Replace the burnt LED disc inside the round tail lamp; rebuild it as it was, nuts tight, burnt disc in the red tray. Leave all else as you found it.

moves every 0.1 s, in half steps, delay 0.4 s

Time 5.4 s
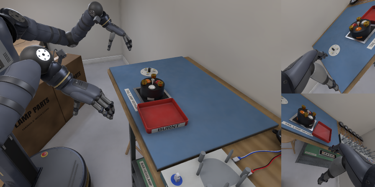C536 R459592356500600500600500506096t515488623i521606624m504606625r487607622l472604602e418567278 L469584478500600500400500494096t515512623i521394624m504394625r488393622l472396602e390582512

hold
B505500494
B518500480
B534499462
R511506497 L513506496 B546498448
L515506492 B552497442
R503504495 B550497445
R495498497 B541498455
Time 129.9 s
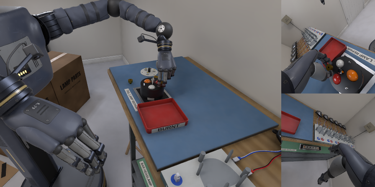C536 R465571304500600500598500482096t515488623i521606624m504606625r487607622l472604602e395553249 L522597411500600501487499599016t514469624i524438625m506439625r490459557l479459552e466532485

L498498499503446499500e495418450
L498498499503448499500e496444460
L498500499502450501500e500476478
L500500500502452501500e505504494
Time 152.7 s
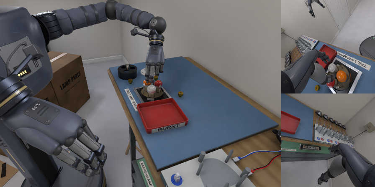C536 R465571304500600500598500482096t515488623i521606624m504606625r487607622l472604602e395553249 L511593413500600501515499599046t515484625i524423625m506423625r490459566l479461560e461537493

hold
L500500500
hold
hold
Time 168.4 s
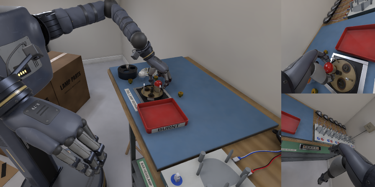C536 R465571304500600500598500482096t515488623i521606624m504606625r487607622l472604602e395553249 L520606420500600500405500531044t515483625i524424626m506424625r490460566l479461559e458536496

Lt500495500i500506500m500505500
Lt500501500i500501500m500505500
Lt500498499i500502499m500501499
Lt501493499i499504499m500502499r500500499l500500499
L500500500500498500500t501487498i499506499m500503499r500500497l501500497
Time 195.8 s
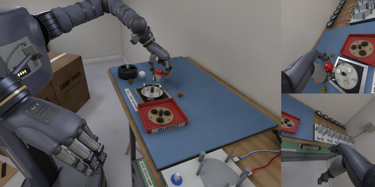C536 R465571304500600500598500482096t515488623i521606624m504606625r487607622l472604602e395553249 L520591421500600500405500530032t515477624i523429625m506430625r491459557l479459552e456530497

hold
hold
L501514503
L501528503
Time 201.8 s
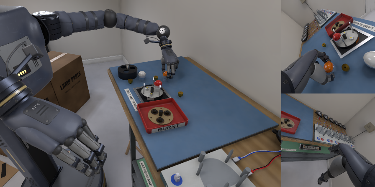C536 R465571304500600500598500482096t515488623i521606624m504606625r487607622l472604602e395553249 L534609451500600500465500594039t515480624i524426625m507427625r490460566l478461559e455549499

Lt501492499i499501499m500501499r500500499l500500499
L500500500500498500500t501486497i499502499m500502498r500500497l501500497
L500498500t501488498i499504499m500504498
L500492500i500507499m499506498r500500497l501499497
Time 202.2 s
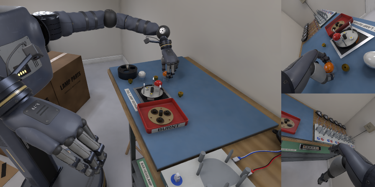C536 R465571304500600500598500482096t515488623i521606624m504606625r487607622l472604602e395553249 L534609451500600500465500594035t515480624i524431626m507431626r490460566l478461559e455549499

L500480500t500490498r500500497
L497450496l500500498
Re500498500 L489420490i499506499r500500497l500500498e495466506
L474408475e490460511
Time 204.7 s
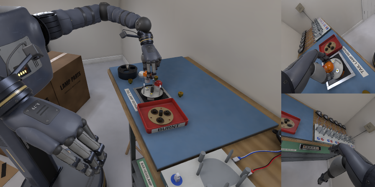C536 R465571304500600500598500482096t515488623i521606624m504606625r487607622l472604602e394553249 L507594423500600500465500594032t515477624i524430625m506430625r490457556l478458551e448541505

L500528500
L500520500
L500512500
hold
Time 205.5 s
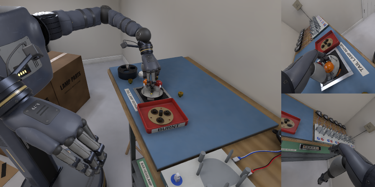C536 R465571304500600500598500482096t515488623i521606624m504606625r487607622l472604602e394553249 L508606423500600500465500594032t515477624i524430625m506430625r490457556l478458551e449545505

Lt500497500i500502500m499501499
Lt500501500i500499500m499499499
Lt500502500i500498500m500498499
Lt500503500i500496500m500497500
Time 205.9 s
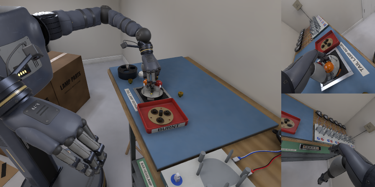C536 R465571304500600500598500482096t515488623i521606624m504606625r487607622l472604602e394553249 L508606423500600500465500594032t515477624i524430625m507430626r490457556l478458551e449545505

Lt500504500i500496500m500496500
Lt500503500i500496500r500501502l500501501
Lm500497500r500503503l501503503
L500496500i500499500r500501505l501502505
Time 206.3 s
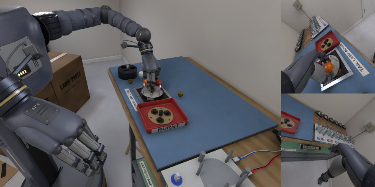C536 R465571304500600500598500482096t515488623i521606624m504606625r487607622l472604602e394553249 L508606423500600500465500594036t514479624i524428626m506429625r490457556l478458551e449545505

L500492500r500501503
L500470500r500500502l500500502e497484501
Re504506502 L498444504t501500500r500500502l500500503
L491440529500516500500r500500502
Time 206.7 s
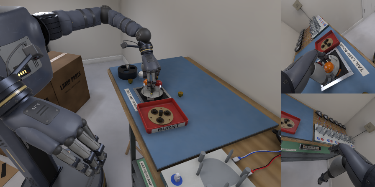C536 R465571304500600500598500482096t515488623i521606624m504606625r487607622l472604602e394553249 L508606423500600500465500594044t514483624i524424626m506425625r490458558l478460552e449545505

L484456566502536501500r500500502l500500503
L481478594500550500500r500500502
L477494605500556500500r500500502
L479514593500552500500r500500502l501500501
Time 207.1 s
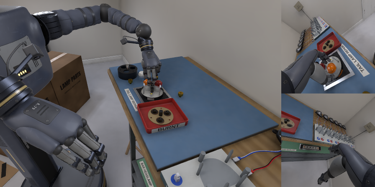C536 R465571304500600500598500482096t515488623i521606624m504606625r487607622l472604602e395553249 L508599423500600500465500594044t515483624i524423626m506424625r490459562l478461556e449542505

L485530569500540500500
L491532538502524501500r500501501
L496520516
L498510504
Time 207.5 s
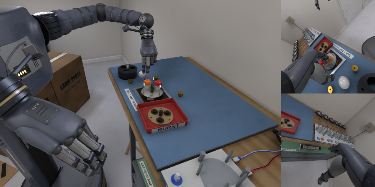C536 R465571304500600500598500482096t515488623i521606624m504606625r487607622l472604602e395553249 L504593441501600500497500600044t515483624i524423626m506424625r490459564l478461559e442543510

L500504500
hold
hold
L500514500e502496501
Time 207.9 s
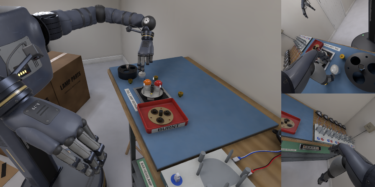C536 R465571304500600500598500482096t515488623i521606624m504606625r487607622l472604602e395553249 L501598451501600500517500599044t515483624i524423626m506424625r490460566l479461560e440545511

L500526500
L500534500
L497538501
L500532500
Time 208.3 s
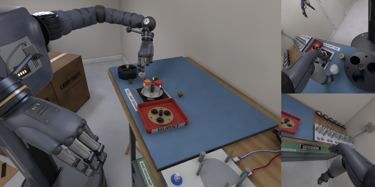C536 R465571304500600500598500482096t515488623i521606624m504606625r487607622l472604602e395553249 L501599451500600500517500599044t515483624i524423626m506424625r490460566l479461560e440545511

L500522500
L500514500
L498508499
L500504500
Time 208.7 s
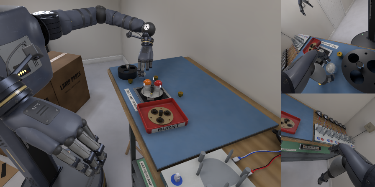C536 R465571304500600500598500482096t515488623i521606624m504606625r487607622l472604602e395553249 L501607451500600500517499599044t515483624i524423626m506424625r490460566l479461560e441546511

hold
hold
hold
L498498499t500495500i500506500m500505500
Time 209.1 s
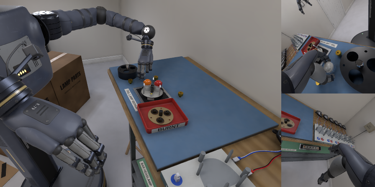C536 R465571304500600500598500482096t515488623i521606624m504606625r487607622l472604602e395553249 L501609451500600500516499599044t515483624i524423626m506424625r490460566l479461560e441547511

hold
L500498500t500495500i500506500m500505500
Lt500496500i500506500m500505500
Lt500501500i500501500
Lt500498500i500502500m501500500
Lt500493499i499504499m500501499r500500499l500500499
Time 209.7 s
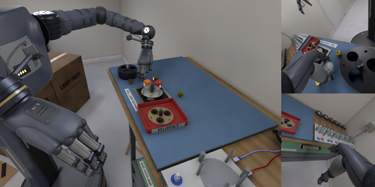C536 R465571304500600500598500482096t515488623i521606624m504606625r487607622l472604602e395553249 L501609451500600500517499599037t515480624i524428626m506427625r490460566l479461560e441547511

L500500500500498500500t501487498i499506499m500503499r500500497l500500497
L500498500t501487497i499506498m500505498
L500492500t501487497i499508498m500506498r500500497l501500497
L500480500r500500497
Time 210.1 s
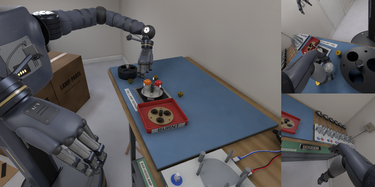C536 R465571304500600500598500482096t515488623i521606624m504606625r487607622l472604602e395553249 L501609451500600500516500599035t515480625i524430626m506430625r490460566l479461560e441547511

L500450496r500500497l501499498
L503422486r500500497l500500498
Re502500501 L508410463e519474490
L513416441499502502500r500499497l500500498e534474477
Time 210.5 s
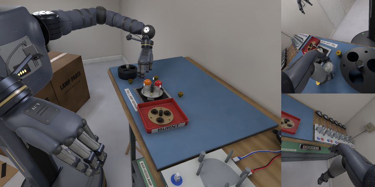C536 R465571304500600500598500482096t515488623i521606624m504606625r487607622l472604602e395553249 L501609451500600500516500599032t515478624i524430626m506430625r490460563l479461557e441547511

L522438419e551476463
L528464404
L528484395t502488498r499499499l500499499
L528498395
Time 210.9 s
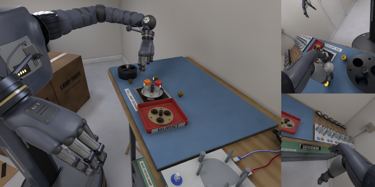C536 R465571304500600500598500482096t515488623i521606624m504606625r487607622l472604602e395553249 L502595447501600500515500599032t515478624i524431626m506430625r490460559l479461554e442544510

L524512402
L521526416r500498499l500499499e546500447
L512536452
L504538484
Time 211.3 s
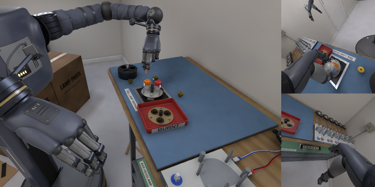C536 R465571304500600500598500482096t515488623i521606624m504606625r487607622l472604602e395554249 L507585428500600500516500599032t515478624i524431626m506430625r490459557l479460552e454540500

L499528502
L500514504
L499504502
hold
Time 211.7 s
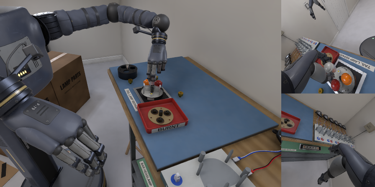C536 R465571304500600500598500482096t515488623i521606624m504606625r487607622l472604602e395554249 L512590410500600500516500599032t516478624i524431626m506431625r490457556l478459551e464540490

hold
hold
hold
hold
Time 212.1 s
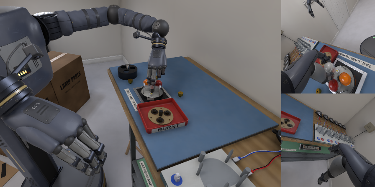C536 R465571304500600500598500482096t515488623i521606624m504606625r487607622l472604602e395554249 L512594411500600500516500599032t516478624i524431626m506431625r490457556l478458551e464542490

L500514500
L500528500
L500536500
L502536501
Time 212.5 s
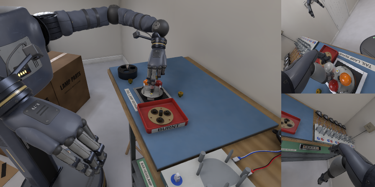C536 R465571304500600500598500482096t515488623i521606624m504606625r487607622l472604602e395554249 L512594410500600500516500599032t516478624i524431626m506431625r490457556l478458551e464542490

L500534500
L500530500
L500520500
L500510500
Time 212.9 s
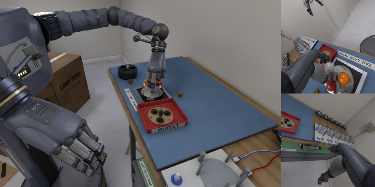C536 R465571304500600500598500482096t515488623i521606624m504606625r487607622l472604602e395554249 L512599410500600500516500599032t516478624i524431626m506431625r490457556l478458551e464544490

L500504500
hold
Lt500487497m500505499
hold
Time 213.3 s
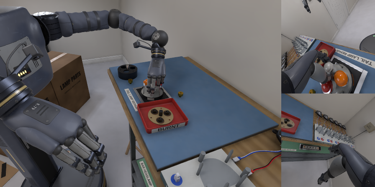C536 R465571304500600500598500482096t515488623i521606624m504606625r487607622l472604602e395554249 L512605411500600500516500599032t516478624i524431626m506431625r490457556l478458551e464547489

Lt500490498i500505499m500504499
Lt501497500i500502500m500502500
Lt501501500i500499500m500499500
Lt501502500i499498500m500498500
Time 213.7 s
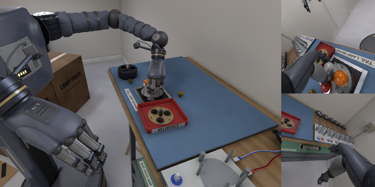C536 R465571304500600500598500482096t515488623i521606624m504606625r487607622l472604602e395554249 L512606410500600500516500599032t515478624i524431626m506431625r490457556l478458551e464547489

Lt500503500i500497500m500497500
Lt500504500i500496500m500496500
Lt500503500i500495500m500496500r500502503l501502502
Lt500501500r500502506l501502505
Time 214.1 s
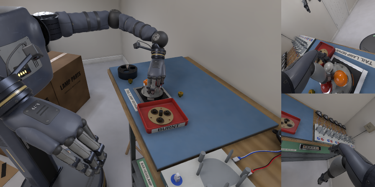C536 R465571304500600500598500482096t515488623i521606624m504606625r487607622l472604602e395554249 L512606410500600500516500599034t515479625i524430626m506430625r490457556l478458551e464547489

Lr500500505l501502505
L500496500m500499500r500500503l500500502
L500484500r500500502l500500502e499486502
L498458499r500500502e497474501
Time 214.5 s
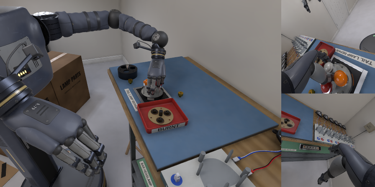C536 R465571304500600500598500482096t515488623i521606624m504606625r487607622l472604602e395554249 L512606410500600500516500599043t515483625i524425626m506425625r490458557l478459552e464547489

L493440510500496500500r500500502l501501502
L477446540500490500500r500500502l500500502
L459464569500484500500l500500502
L449482589500480500500r500501501
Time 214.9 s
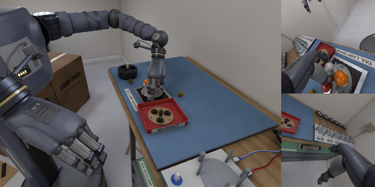C536 R465571304500600500598500482096t515488623i521606624m504606625r487607622l472604602e395553249 L512604411500600500516500599044t515483625i524423626m506424625r490459562l478461556e464546489

L445494597500476500500r500501501
L445500597500476500500r500501501
L446500596502478501500
L446500596501478503500
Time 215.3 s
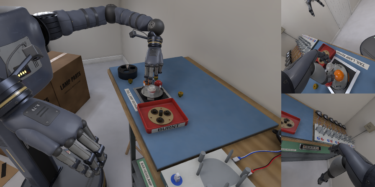C536 R465571304500600500598500482096t515488623i521606624m504606625r487607622l472604602e395553249 L507594418500600500510500600045t515483625i524423626m506424625r490459565l478461559e457542498

L446500596499476502500
L446500596500476500500
L448504590502478501500
L458514573502484501500
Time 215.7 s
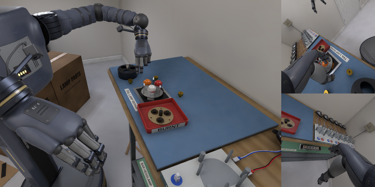C536 R465571304500600500598500482096t515488623i521606624m504606625r487607622l472604602e395553249 L496593439501600500492500600045t515483625i524423626m506424625r490460566l478461560e436544513

L472520549499488502500e443510506
L488516523e472508501
L499508506e495506497
hold
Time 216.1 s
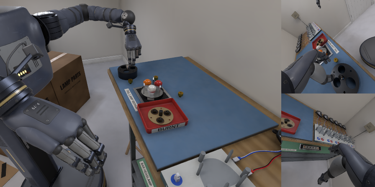C536 R465571304500600500598500482096t515488623i521606624m504606625r487607622l472604602e395553249 L484593460501600500475500597045t515483625i524423626m506424625r490460566l478461560e412545521

hold
L498500499
hold
L500504500t500495500i500506500m500505500
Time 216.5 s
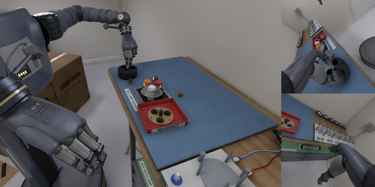C536 R465571304500600500598500482096t515488623i521606624m504606625r487607622l472604602e395554249 L480597466500600500470500595045t515483625i524423626m506424625r490460566l478461560e404547522

L501516498
L499526497t500495500i500507500m500505500
L499526497t500495500m500504500
L498522499t500497499i500503499m500502499
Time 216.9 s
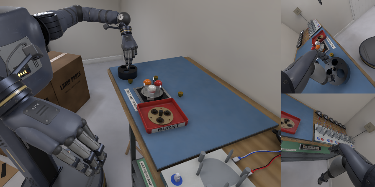C536 R465571304500600500598500482096t515488623i521606624m504606625r487607622l472604602e395554249 L480597466500600500470500595045t515483625i524423626m506424625r490460566l478461560e405547522

L500514500t499500500i500501500m500501500
L500508500t499499500m500501500
hold
hold
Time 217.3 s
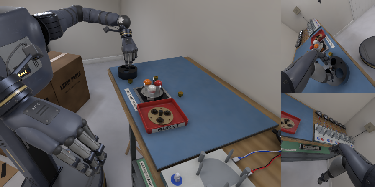C536 R465571304500600500598500482096t515488623i521606624m504606625r487607622l472604602e395554249 L480601466500600500470500595032t516477625i524431626m506430625r490460566l478461560e405547522

L500500500
hold
Lt500495500i500507499m500505500
hold
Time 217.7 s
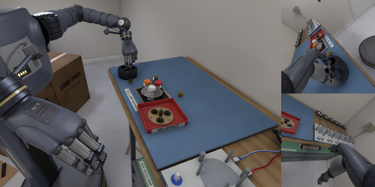C536 R465571304500600500598500482096t515488623i521606624m504606625r487607622l472604602e395554249 L480603466500600500470500595028t515475624i524432626m506431625r490460566l478461560e405547522

L500500500500498500500t500495500i500506500m500505500
Lt500496500i500504500m500505500
L500500500500500500500t500496500i500505500m500505500
Lt500496500i500505500m500505500
Lt500495500i500505500m500505500
Lt500499500i499502500m500501500
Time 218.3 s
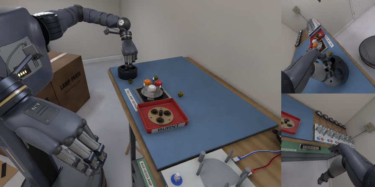C536 R465571304500600500598500482096t515488623i521606624m504606625r487607622l472604602e395554249 L480603466500600500469500595018t515470624i524439625m506436625r490460566l478461560e405547522

Lt501491497i498505498m500504498r500500499l501500499
Lt502482494i498508497m499507496r500500497l501500497
Lt503478491i498511495m499509495
L500496500r500500497l501500497
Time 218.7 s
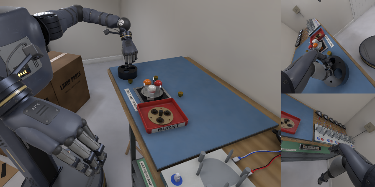C536 R465571304500600500598500482096t515488623i521606624m504606625r487607622l472604602e395554249 L480603466500600500469500595010t515467625i524443626m506442626r490460566l478461560e405547522

L500488500t502479492i498512496m500510496r500500497l501500497
L501474498r500500497
L503444495t501484495i497510497m500508497r500500497l500500498
L509418487t501485495i497508496r500499497l500500498
L521408468t502483494i497509496m499509496l500499498
